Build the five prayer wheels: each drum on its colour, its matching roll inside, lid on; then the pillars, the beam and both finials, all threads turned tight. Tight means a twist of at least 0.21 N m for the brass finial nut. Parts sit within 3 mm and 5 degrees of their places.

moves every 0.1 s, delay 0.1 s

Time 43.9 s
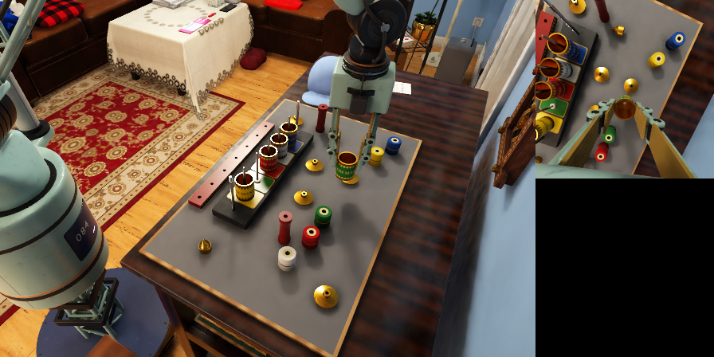C545 R546640412503600500597497474047e457476402

R450479502
R450478503
R449478503
R450479502
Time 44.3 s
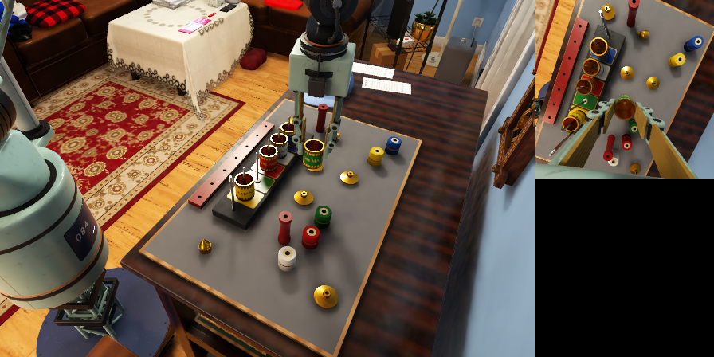C545 R524631413502600500597498474047e439463401

R450479502
R451480502
R454482502
R461489502
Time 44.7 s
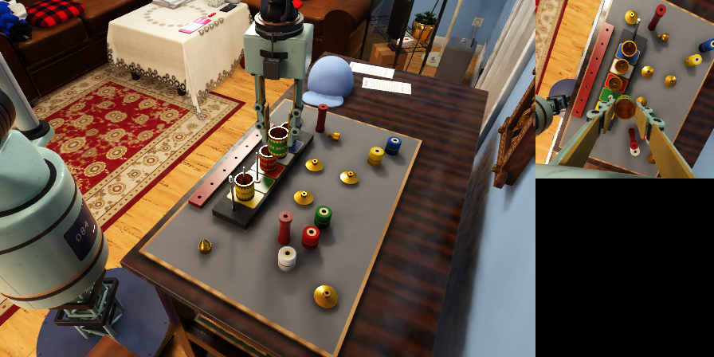C545 R503622413502600500597498474047e420453400

R471497501
R485505501
R495509500
R500507500
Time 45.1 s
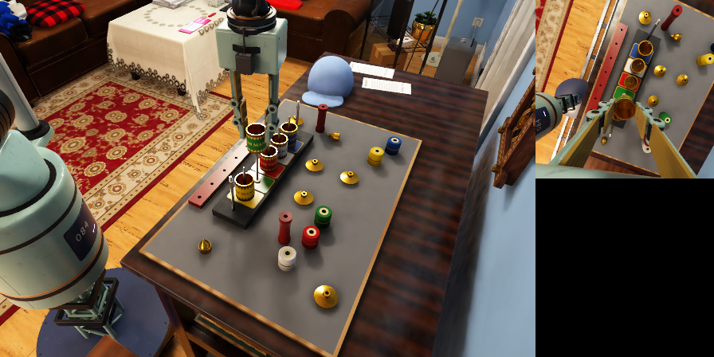C545 R495624414500600500597500475047e416451400

hold
hold
hold
R501504500
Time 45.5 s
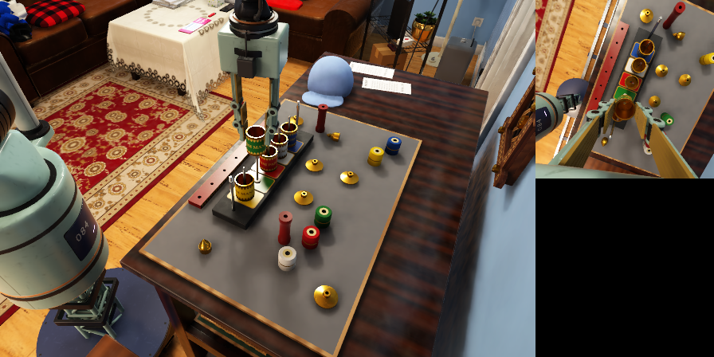C545 R495624414500600500597500474047e417451400

R501508500
R501513500
R499515500
R499523500
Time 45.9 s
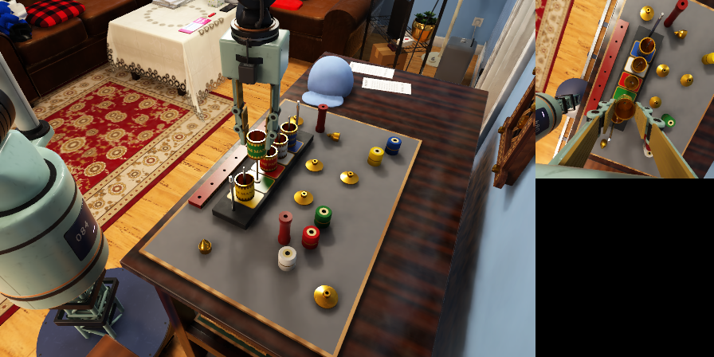C545 R495630414500600500597500474047e421453401

R500531500
R501534500
R500532500
R499527500
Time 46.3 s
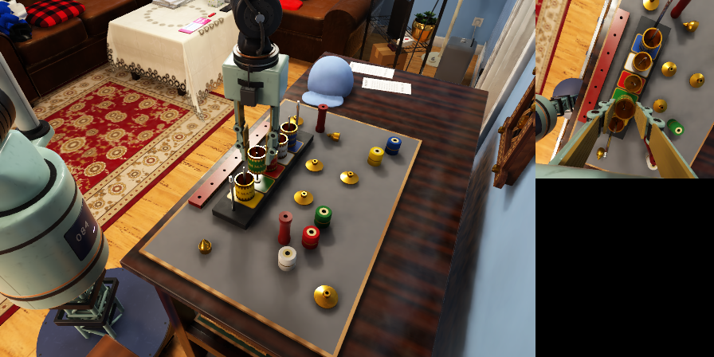C545 R495644414499600500597501474047e432459403

R500521500
R500514500
R500508500500500499513
hold
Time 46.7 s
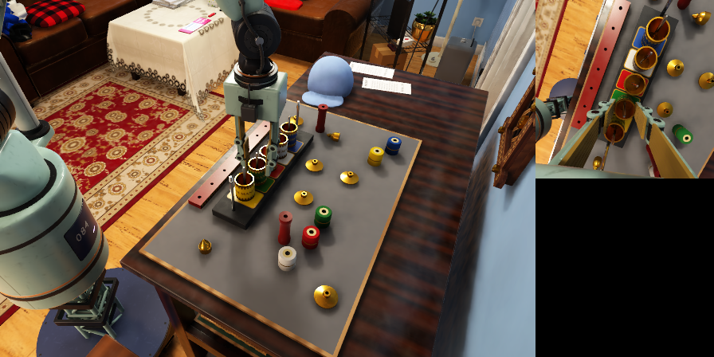C545 R495650414500600500597500474048e438463404

R500500500500500500500
hold
hold
hold
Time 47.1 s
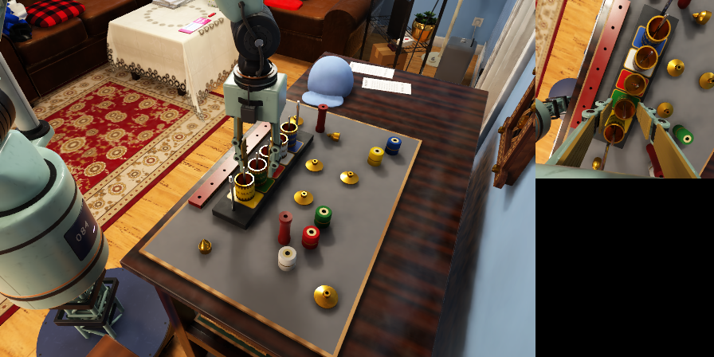C545 R495650414500600500597500474060e438463404

R500492500
R500481499
R502465497
R508456494
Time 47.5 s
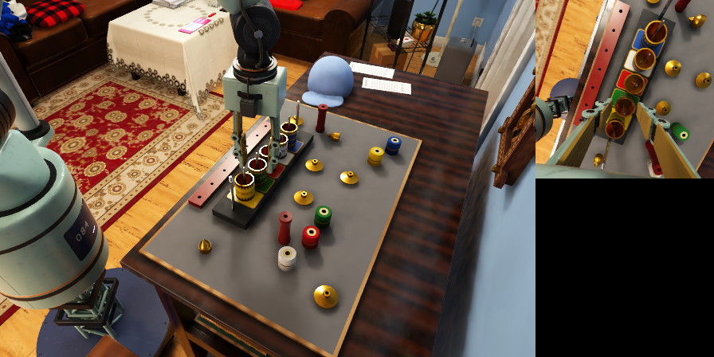C545 R496642413500600500597500474060e431459403

R519459486
R531472478500500501497
R540491471
R543506468500500500495
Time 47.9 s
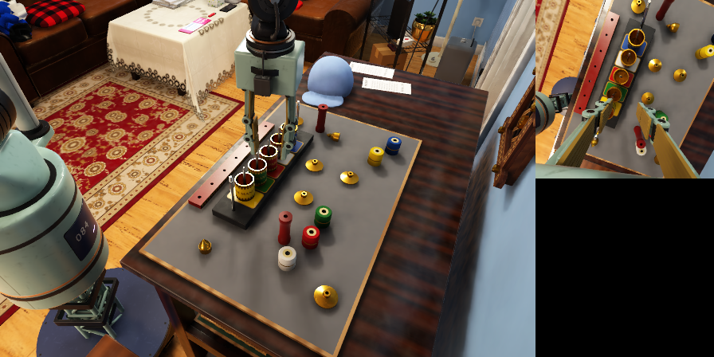C545 R507629405499600501597501474057e429457397

R545516468
R544520468
R542523469
R540526470
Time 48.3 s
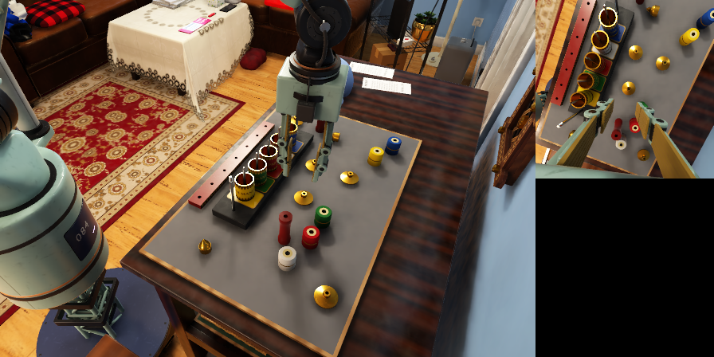C545 R526637392498600501597502474055e446467390

R531530476
R521532484
R510527492
R504518497
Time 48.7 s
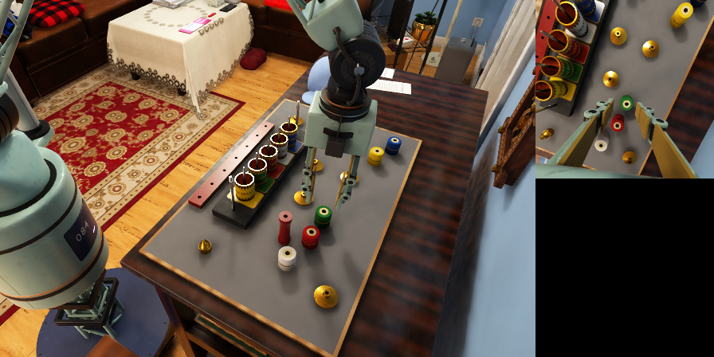C545 R536649384498600501597502474055e458476386

R500508500
hold
R500501500
hold
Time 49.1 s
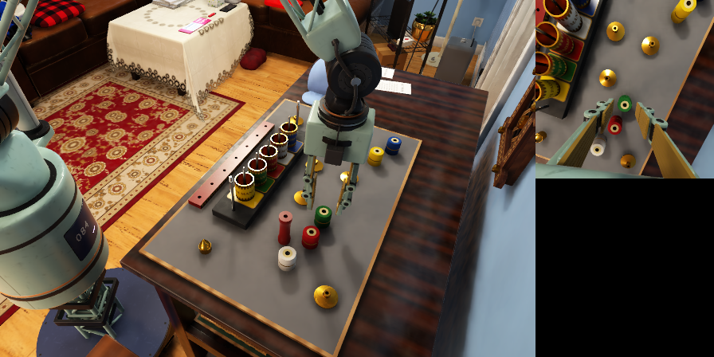C545 R536651384500600500597500474055e459477386

hold
hold
R500506500
R500512501
R500513501
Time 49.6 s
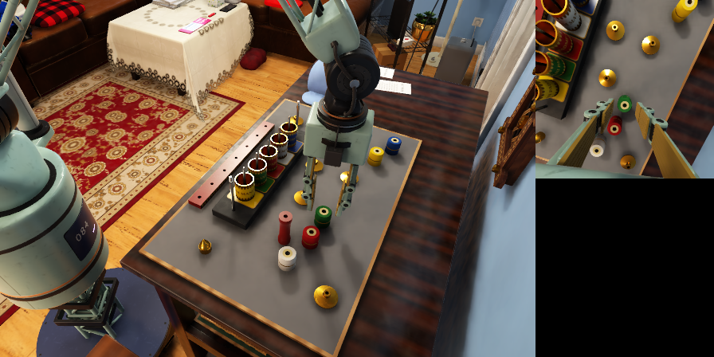C545 R536654384500600500597500474055e460478386

R500509500
hold
hold
hold
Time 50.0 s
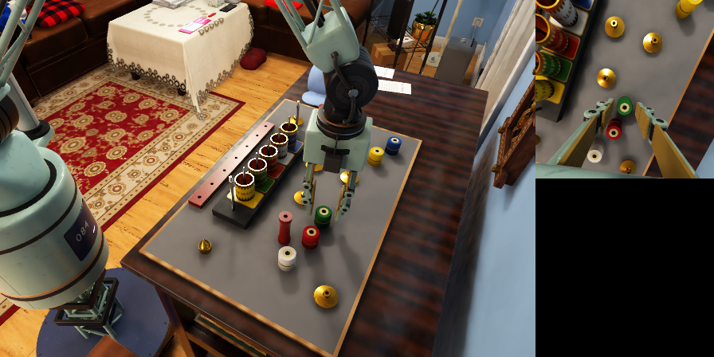C545 R536656384500600500597500474055e462479386

R500500500500500500477
hold
hold
hold
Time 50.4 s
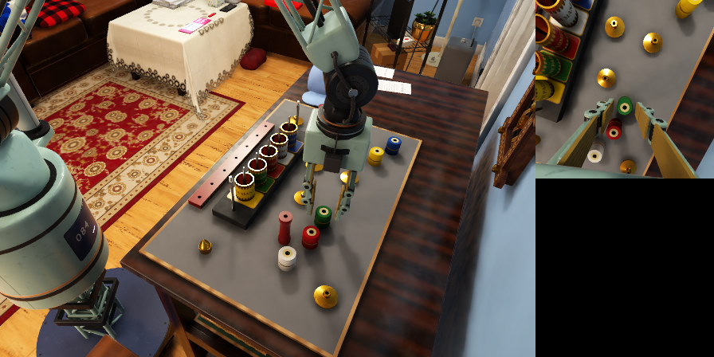C545 R536656384500600500597500474042e462479386

hold
hold
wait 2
R499493501
R495485504
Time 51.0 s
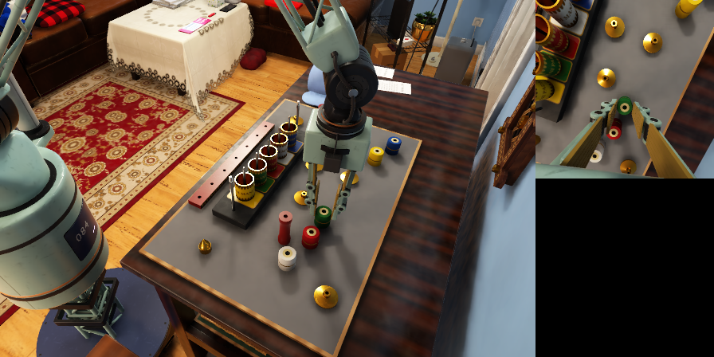C545 R536656384500600500597500474038e461479386

R485475511
R476471518
R468469523
R466470525
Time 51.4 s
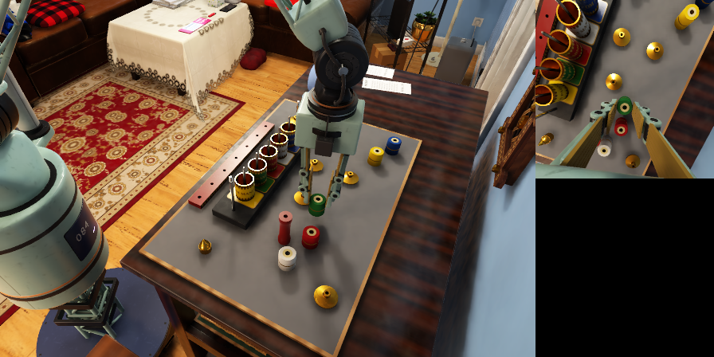C545 R528645390502600500597498474038e449469390

R465470526
R465470526
R465471526
R465472525
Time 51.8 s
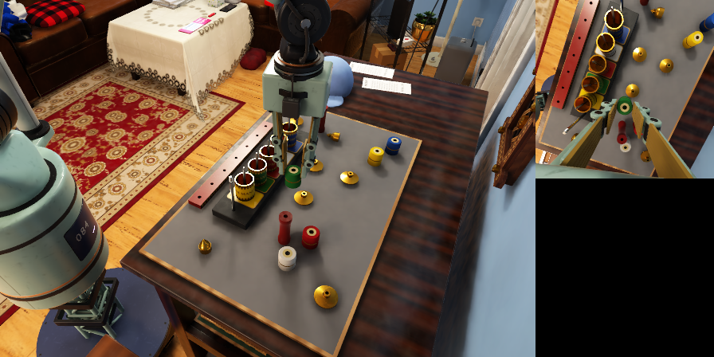C545 R513632401502600499597498474038e431458396

R466473524
R469476523
R474484519
R481494515
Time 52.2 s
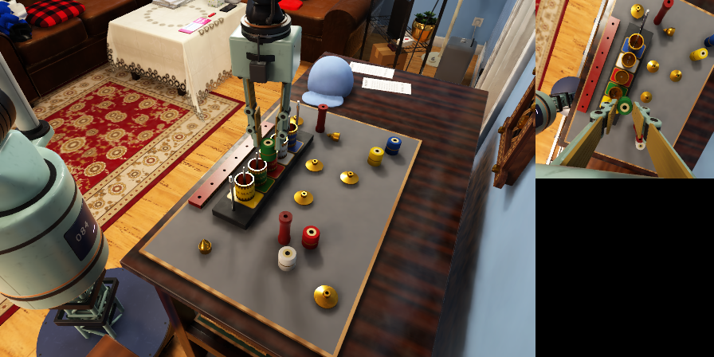C545 R498621412502600499597498474038e416451399

R490504508
R497509503
hold
R500502500
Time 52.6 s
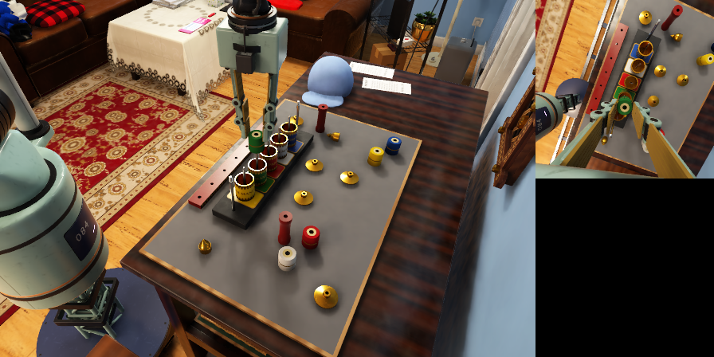C545 R495623414500600500597500474038e416451400

hold
hold
R500503500
R500507499
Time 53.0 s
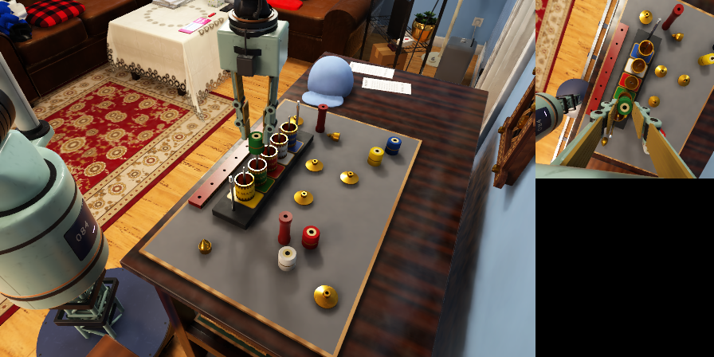C545 R495623414500600500597500474038e417451400

R501510500
R500512500
R500519500
R500526500
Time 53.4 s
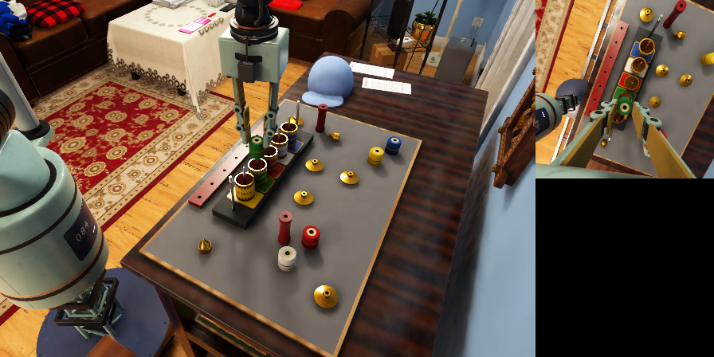C545 R495628414500600500597500474038e421453401

R500528500
R500526500
R500522500
R500517500
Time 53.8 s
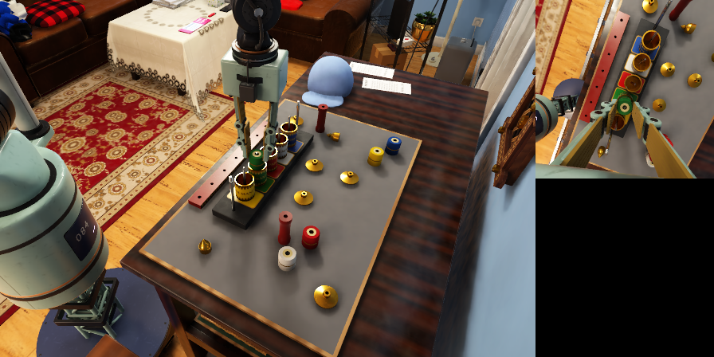C545 R495641414500600500597500474038e430458403

R499511500
R500506500500500500513
R500503500
hold
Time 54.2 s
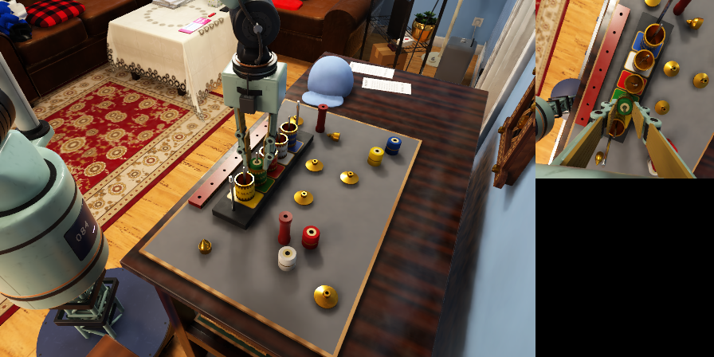C545 R495644414500600500597500474038e433460403

hold
hold
hold
R500492499
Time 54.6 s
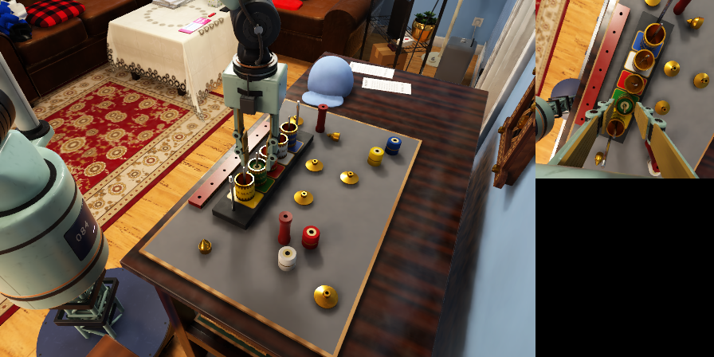C545 R495644414500600500597500474051e433460403

R502482497
R507472490500504500500
R514470480500508500500
R522479468500512500500
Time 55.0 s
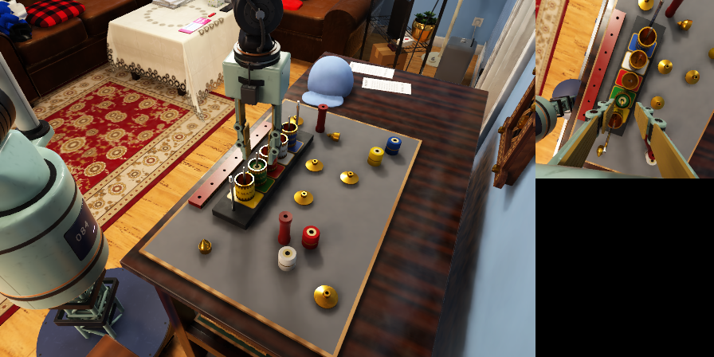C545 R499632408500600500594500467051e427456399

R529492459500515500500
R533504455499517500500
R532508455499518500500
R531510455498518500500
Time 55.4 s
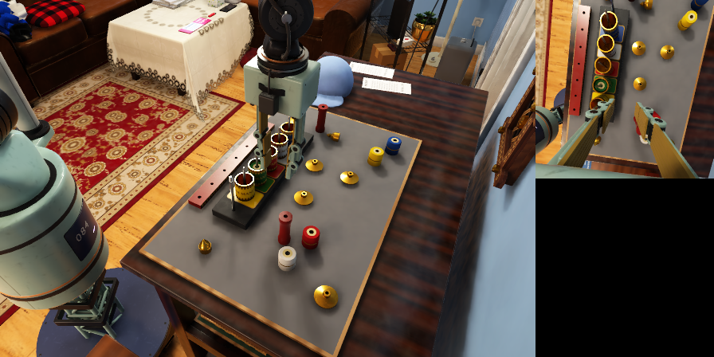C545 R511633392499600501585501447051e434459390

R531512455498518499503
R530517457498517499503
R526522460498515499503
R520530471498511499500
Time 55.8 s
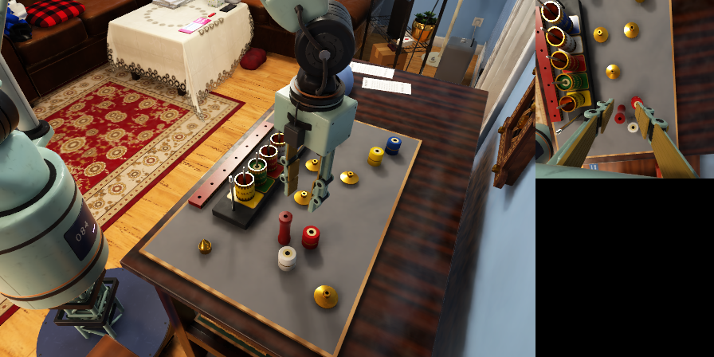C545 R524640373498600501569502428054e446468380

R512533483498507498500
R505527493
R501517498
R500507500
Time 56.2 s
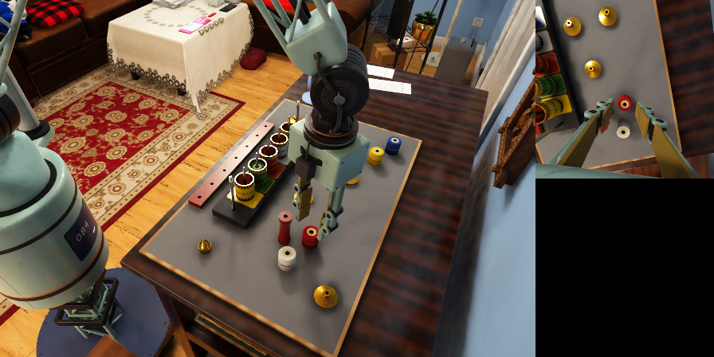C545 R527651369499600500564501424054e454474377

hold
R500501500
hold
R500502500
